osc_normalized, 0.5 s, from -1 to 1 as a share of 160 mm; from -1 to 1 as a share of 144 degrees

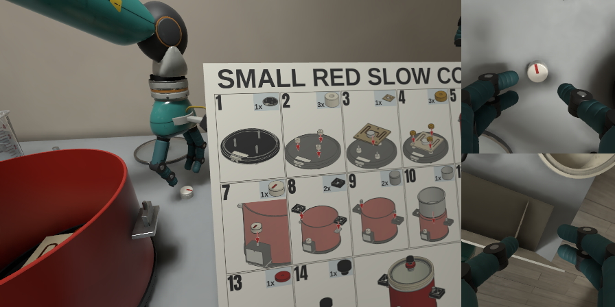R 439 -374 301, 0 0 -100, 39 -92 0, 40, tips 0 -29 145, 12 27 147, -12 28 146. L 511 43 64, 0 0 -100, -80 60 0, 40, tips 0 29 145, 12 -28 147, -12 -28 147. Base. Head -8 29. Camera 198 -12 272, 87 -12 -48, -14 -99 0

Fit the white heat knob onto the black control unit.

[0.000, 0.000, 0.000, 0.000, 0.000, 0.000, 0.36, 0.000, 0.000, 0.000, 0.000, 0.000, 0.000, 0.000, 0.000, 0.000, -0.014, -0.005, -0.068, 0.000, 0.000, -0.011, 0.38, 0.000, 0.000, 0.000, 0.000, 0.000, 0.000, 0.000, 0.000, 0.000, 0.000, 0.000, 0.000, 0.000, 0.000]
